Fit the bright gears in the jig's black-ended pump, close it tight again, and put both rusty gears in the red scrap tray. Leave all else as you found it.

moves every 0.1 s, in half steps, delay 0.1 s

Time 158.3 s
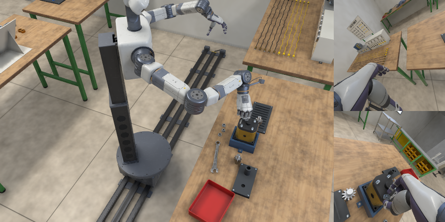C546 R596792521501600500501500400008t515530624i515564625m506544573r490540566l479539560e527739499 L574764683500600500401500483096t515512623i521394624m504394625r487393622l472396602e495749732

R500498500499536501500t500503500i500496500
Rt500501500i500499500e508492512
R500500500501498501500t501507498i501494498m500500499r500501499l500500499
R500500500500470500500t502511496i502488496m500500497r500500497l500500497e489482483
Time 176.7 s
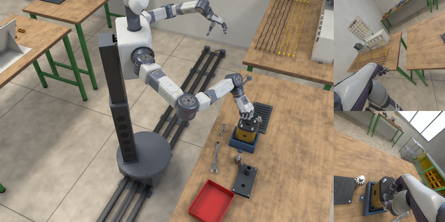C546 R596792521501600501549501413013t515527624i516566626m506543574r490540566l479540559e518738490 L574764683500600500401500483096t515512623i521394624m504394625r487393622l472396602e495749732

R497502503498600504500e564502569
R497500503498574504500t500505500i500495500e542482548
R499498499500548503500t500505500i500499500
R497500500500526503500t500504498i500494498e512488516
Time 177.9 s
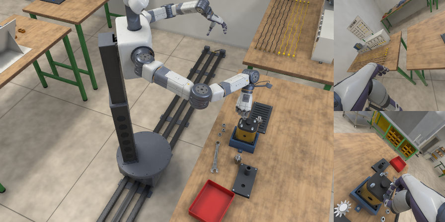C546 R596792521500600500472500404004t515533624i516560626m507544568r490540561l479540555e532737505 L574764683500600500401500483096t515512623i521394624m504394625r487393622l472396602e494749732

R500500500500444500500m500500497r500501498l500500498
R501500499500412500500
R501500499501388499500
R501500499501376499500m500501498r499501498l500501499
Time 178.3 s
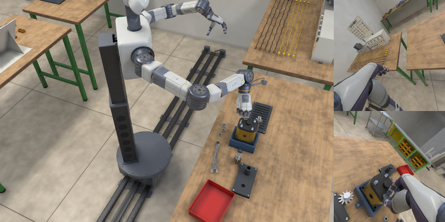C546 R596792521500600500497500400004t516533624i516560625m507544565r491540558l479541553e527734498 L574763683500600500401500483096t515512623i521394624m504394625r487393622l472396602e495749732

R500500500500372500500
R500500500500372500500
R500500500501374501500t500514495r500502499
R500500500503386500500
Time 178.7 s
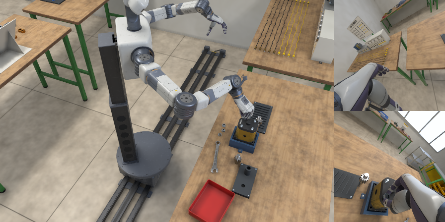C546 R596792521499600499573500431004t516533624i516560625m507545563r490541556l478541551e511733484 L574763683500600500401500483096t515512623i521394624m504394625r487393622l472396602e495749732

R500500500501400499500
R501500501501408499500
R501500501503414500500e483492491
R500498500503418500500
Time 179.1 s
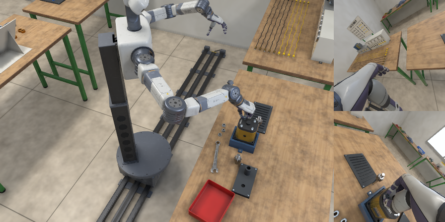C546 R596792521500600499600501508004t516534624i516561625m507545563r490543556l478542551e500732478 L574764683500600500401500483096t515512623i521394624m504394625r487393622l472396602e495749732

R500498500503420500500
R500498500500418500500
R501496501500416500500
R501496501500412500500
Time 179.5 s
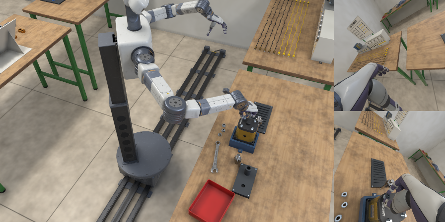C546 R596792521499600500580501560004t516534624i516561625m507545563r490543556l478542551e502732479 L574764683500600500401500483096t515512623i521394624m504394625r487393622l472396602e494749732

R501496501500398500500
R500496500500390500500
R499496501503418500500t500512496i502485495
R499498501501462501500
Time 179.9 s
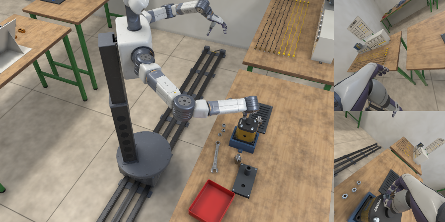C546 R596791521500600500526500596004t516534624i516561625m507545563r490543556l478542551e514736486 L574764683500600500401500483096t515512623i521394624m504394625r487393622l472396602e494749732

R499496499
R499492499
R499488499
R500484500
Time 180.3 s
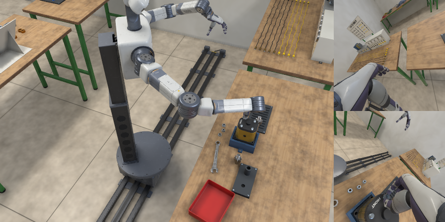C546 R596791521500600500510500599004t515533624i516560625m507545563r490543556l478542551e518736489 L574763683500600500401500483096t515512623i521394624m504394625r487393622l472396602e494749732

hold
R501494501
hold
hold
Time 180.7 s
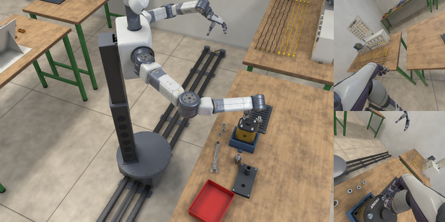C546 R596788521500600500510500599004t515533624i516560625m507545563r490543556l478542551e518736489 L574764683500600500401500483096t515512623i521394624m504394625r487393622l472396602e494749732

hold
R491490490500512500500
R478484476500526500500
R458486449499554499500
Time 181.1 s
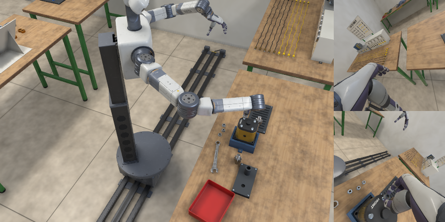C546 R596788521499600500512500599004t515533624i516560625m507545563r490543556l478542551e517735488 L574764683500600500401500483096t515512623i521394624m504394625r487393622l472396602e494749732

R442496428500578500500
R433506418500596500500
R435518424501598499500
R449534438499596499500
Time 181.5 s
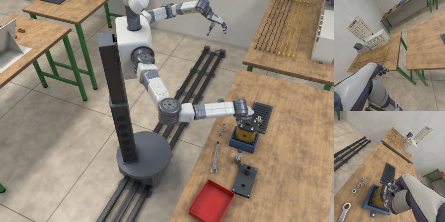C546 R586787508499600499556501583004t515533624i516560625m507545563r490543556l478542551e495732476 L574764683500600500401500483096t515512623i521394624m504394625r487393622l472396602e494749732

R462548453500594500500
R477558472500586500500
R485562484501576499500
R492564491500568500500
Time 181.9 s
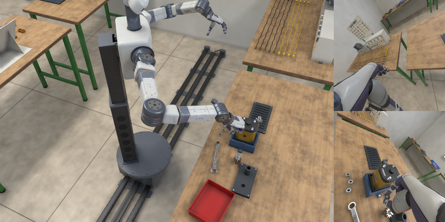C546 R577797498499600499596501527004t515533624i516560625m507545563r490543556l478542551e478728471 L574764683500600500401500483096t515512623i521394624m504394625r487393622l472396602e494749732

R495570494500570500500
R499574499500570500500
R503580500499572499500
R503588500499578499500
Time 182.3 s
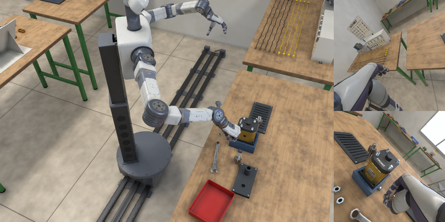C546 R576811497499600500598501481004t515533624i516560625m507545563r490543556l478542551e480729471 L574763683500600500401500483096t515512623i521394624m504394625r487393622l472396602e494749732

R503594500499582499500
R501584499499562499500
R501568499499536499500
R499550499499514501500e532518514
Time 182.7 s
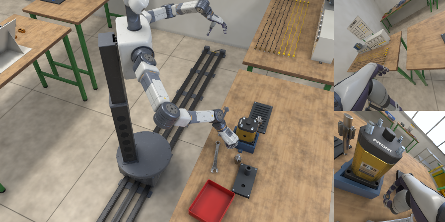C546 R576826497500600500581500441004t515533624i516560625m507545563r490543556l478542551e492737475 L574764683500600500401500483096t515512623i521394624m504394625r487393622l472396602e494749732

R497538500
R501520499
R500510500500500500500t501509498i502490497
Rt500503499i500497499
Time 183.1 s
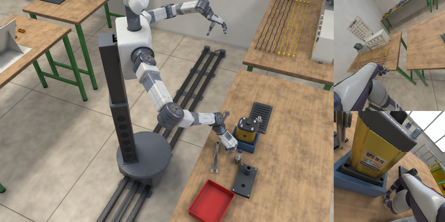C546 R576834497500600500577500436004t515533624i516560625m507545563r490543556l478542551e497740477 L574764683500600500401500483096t515512623i521394624m504394625r487393622l472396602e495749732

Rt500499500i500501500
R500500500t500497500i499504500
Rt500497500i499504500
Ri500503500
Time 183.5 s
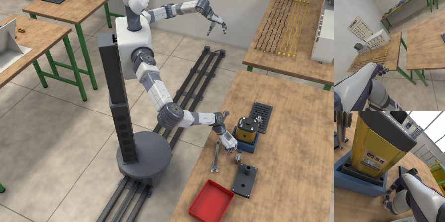C546 R576834497500600500577500436008t515530624i515563625m507545563r490543556l478542551e497740477 L574764683500600500401500483096t515512623i521394624m504394625r487393622l472396602e495749732

Ri500502500
hold
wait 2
R500480500
R500456500
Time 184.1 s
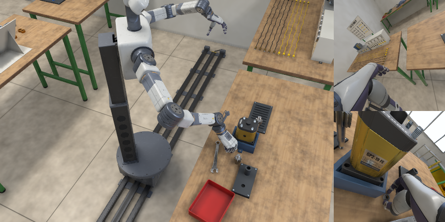C546 R576834497500600500577500436011t515529624i515565625m507545563r490543556l478542551e497740477 L574764683500600500401500483096t515512623i521394624m504394625r487393622l472396602e495749732

R500426500m500499503r500499502l500499502
R500410500t500499500i500501500m500499507r500498506l500499503
R500400500m500500505r500499505l501497504
R500396500m500500503l501499505
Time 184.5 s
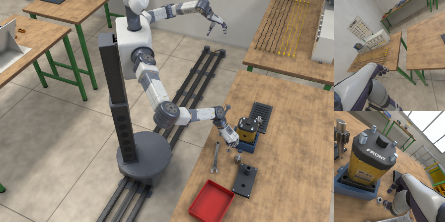C546 R576819497500600500577500436011t515529624i515566625m507543568r490541560l478540554e492736475 L574764683500600500401500483096t515512623i521394624m504394625r487393622l472396602e495749732

R500396500m500500502r500500502
R500396500r500500502l500500503
R500398500m499500502r500500502
R500402500m499500502r500500502
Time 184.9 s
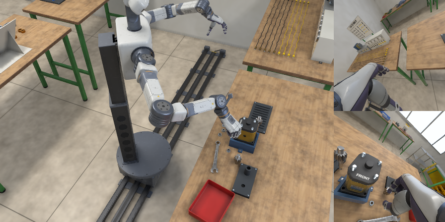C546 R576801497500600500577500436012t515528624i515566625m507543570r490541563l479539558e486732473 L574764683500600500401500483096t515512623i521394624m504394625r487393622l472396602e495749732

R500422500m500500502l500500501
R500442500m500500502r500499501
R500472500m500500502r500499501
Rm500500502r500499501
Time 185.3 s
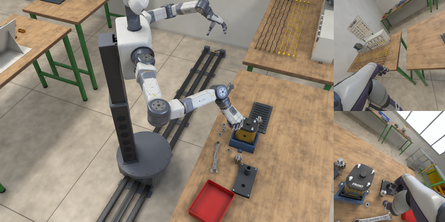C546 R576784497500600500577500436012t515528624i515566625m506543572r490541565l478539560e484730472 L574764683500600500401500483096t515512623i521394624m504394625r487393622l472396602e495749732

hold
hold
B500500498
B501500494
R500500500 B501501487
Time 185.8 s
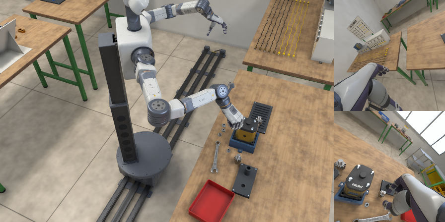C546 R576784497500600500577500436012t515528624i515566625m506543574r490540566l478539560e484729472 L574764683500600500401500483096t515512623i521394624m504394625r487393622l472396602e495749732

B501502479
B502503471
B503504464
B503505457
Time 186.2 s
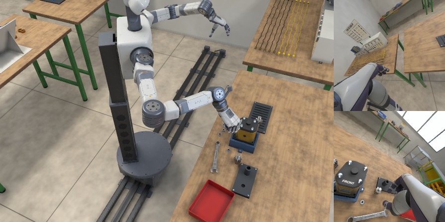C546 R570784490500600500573500432012t515528624i515566625m506543574r490540566l478539560e476729470 L578764676500600500401500489096t515512623i521394624m504394625r487393622l472396602e502749729

B503505451
B503506446
B503507439
B503508434
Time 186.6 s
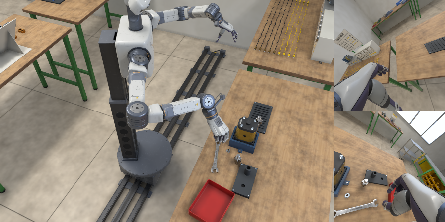C546 R554784475500600500563500422012t515528624i515566625m506543574r490540566l478539560e458729469 L588764658500600500400500503096t515512623i521394624m504394625r487393622l472396602e520749721

B504509429
B504511425
B502511423
B502512419
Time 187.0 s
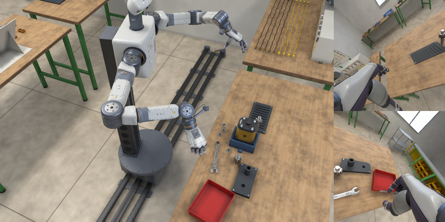C546 R529784460500600500548500412012t515528624i515566625m506543574r490540566l478539560e430729472 L595763634500600500402500520096t515512623i521394624m504394625r487393622l472396602e542749706

B502512417
B501513414
B500513413
B500514412
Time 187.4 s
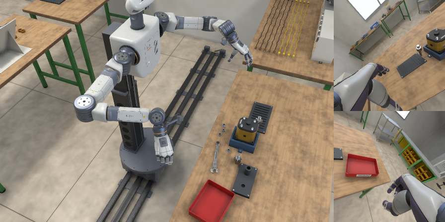C546 R487784447500600500523500403012t515528624i515566625m506543574r490540566l478539560e398729483 L597764597500600500411500546096t515512623i521394624m504394625r487393622l472396602e563749684

B499513412
B497513412
B497512416
B497512417
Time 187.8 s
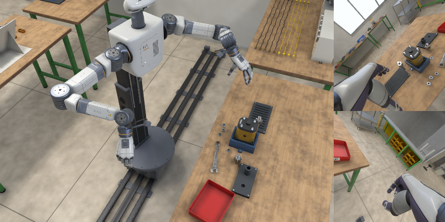C546 R445784446500600500498500400012t515528624i515566625m506543574r490540566l478539560e367729504 L589764564500600500426500567096t515512623i521394624m504394625r487393622l472396602e578749656

B496511421
B495510423
B495509428
B495508432
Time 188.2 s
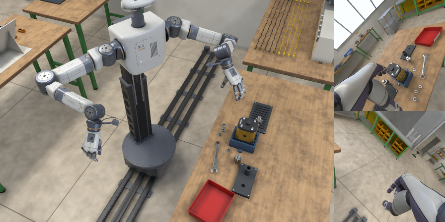C546 R405784456500600500474500403012t515528624i515566625m506543574r490540566l478539560e344729530 L573764536500600500443500582096t515512623i521394624m504394625r487393622l472396602e584749628

B495507437
B496506441
B496505448
B496504454
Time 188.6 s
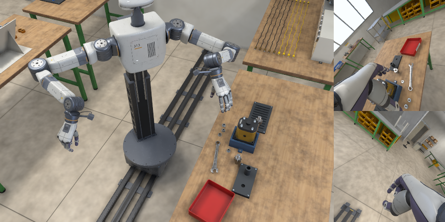C546 R374784470500600500457500410012t515528624i515566625m506543574r490540566l478539560e328729554 L554763517500600500460500592096t515512623i521394624m504394625r487393622l472396602e583749606

B497503460
B498502467
B498502474
B498502482
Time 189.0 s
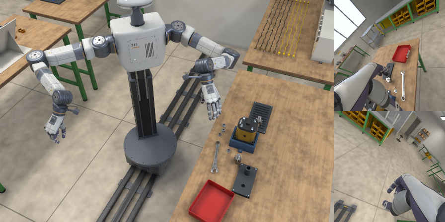C546 R356783482500600500446500416012t515528624i515566625m506543574r490540566l478539560e320729571 L541763507500600500471500596096t515512623i521394624m504394625r487393622l472396602e580749592

B499501489
hold
hold
hold
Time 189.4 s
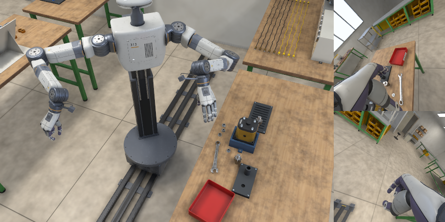C546 R351783487500600500443500418012t515528624i515566625m506543574r490540566l478539560e319729577 L536763504500600500475500597096t515512623i521394624m504394625r487393622l472396602e578749587

hold
hold
L520506504500506500500t500498501i500502501m500502500r500502500l500502501
L544516506500514500500t500491502i500504501
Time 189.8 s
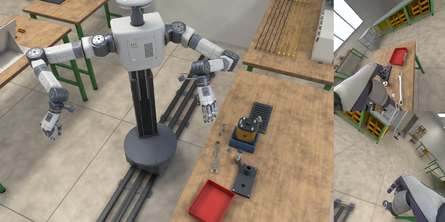C546 R351784486500600500443500418012t515528624i515566625m506543574r490540566l478539560e319729576 L536764504500600500475500597096t515512623i521394624m504394625r487393622l472396602e578749587

L573526509500522500500t500499500i500501500m500501500r500502500
L594532511500528500500m500501500
L604536513500532500500i500499500
L607538513499532501500t500501500
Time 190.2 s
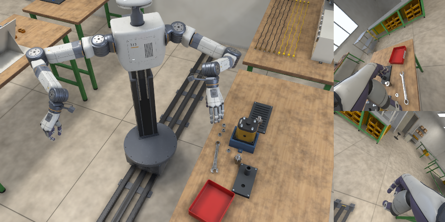C546 R351784486500600500443500418012t515528624i515566625m506543574r490540566l478539560e319729576 L549768506500600500488500599096t515509624i521396625m504395625r488396622l472398603e584750597

L606538514499532501500
L604536513500532500500
L606536511500534500500
L604536510500534500500
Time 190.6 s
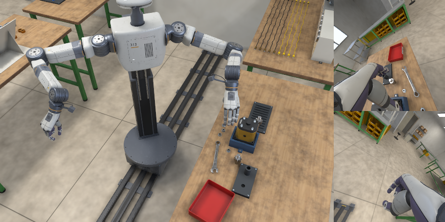C546 R351784486500600500443500418012t515528624i515566625m506543574r490540566l478539560e319729576 L567774508500600500508500600096t515510624i521396625m504396625r488396622l472398603e588750610

L604538513499532499500
L599536513499530499500
L577528510499524499500
L556520508500518500500
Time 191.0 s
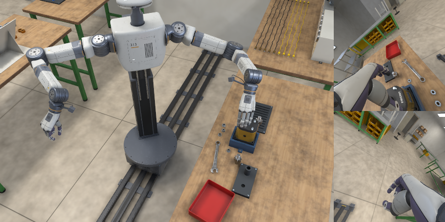C546 R351784486500600500443500418012t515528624i515566625m506543574r490540566l478539560e319729576 L590783511500600500532500595096t515510624i521397625m504396625r488396622l472398603e588750612

L534512504500512500500
L520506501501508499500
L508502500
hold
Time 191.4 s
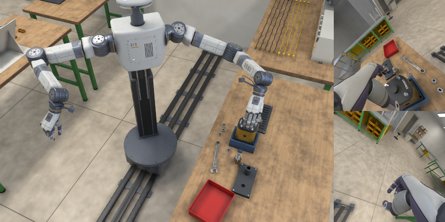C546 R351784486500600500443500418012t515528624i515566625m506543574r490540566l478539560e319729576 L598786512499600500541500591096t515510624i521397625m504396625r488396622l472398603e587751609

hold
L500500500
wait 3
L500514500
L500528500e500504506
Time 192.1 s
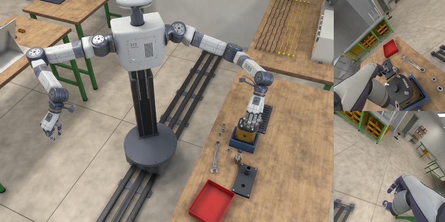C546 R351784486500600500443500418012t515528624i515566625m506543574r490540566l478539560e319729576 L599786512500600500541500591096t515510624i521397625m504396625r488396622l472398603e587751609

L500544500
L501544499
L500542500
L500532500
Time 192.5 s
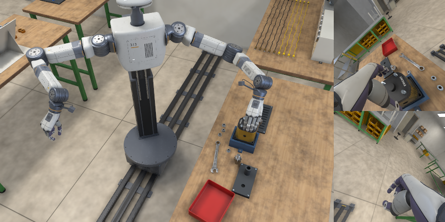C546 R351784486500600500443500418012t515528624i515566625m506543574r490540566l478539560e319729576 L599793512500600500541500591096t515510624i521397625m504396625r488396622l472398603e587753609

L500518500
hold
hold
Lt500492500i500504500m500506500r500506500l500502501
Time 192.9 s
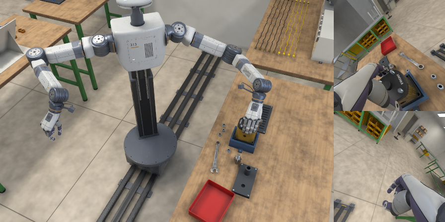C546 R351784486500600500443500418012t515528624i515566625m506543574r490540566l478539560e319729576 L599797512500600500541500591096t515510624i521397625m504396625r488396622l472398603e587754609

Lt500486500i500511500m500512500r500512500l500507503
Lt500487500i500512500m500512500r500512500
Li500511500m500512500r500512500l501506503
Lt500489501i500503501m500501500r500501500l501504502
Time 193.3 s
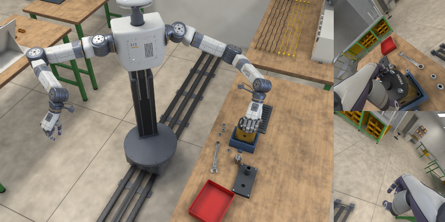C546 R351784486500600500443500418012t515528624i515566625m506543574r490540566l478539560e319729576 L599797512500600500541500591079t515500624i521407625m504406625r488407622l472404606e587754609

Lt501468499i500512502m500505500r500503500
Lt503448491i499522500m500510499r500505500l500502501
Lt503446488i499527499m500514499r500507500
Lt504447487i499529498m500516498r501508501l500502501
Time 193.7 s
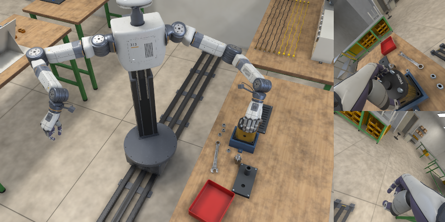C546 R351783486500600500443500418012t515528624i515566625m506543574r490540566l478539560e319729576 L599797512500600500541500591076t515497625i521406626m504406625r487406621l472407608e587754609

Lr501509501
hold
L499500499497498500500t503447487r500508500
hold
L499500499
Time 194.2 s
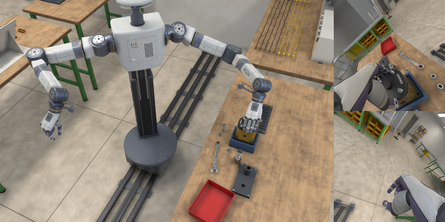C546 R351784486500600500443500418012t515528624i515566625m506543574r490540566l478539560e319729576 L599797512500600500541500591075t516497625i521407626m504406625r487406622l473409609e587754609

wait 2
L499492499
L499482499
L500468497
L499454499
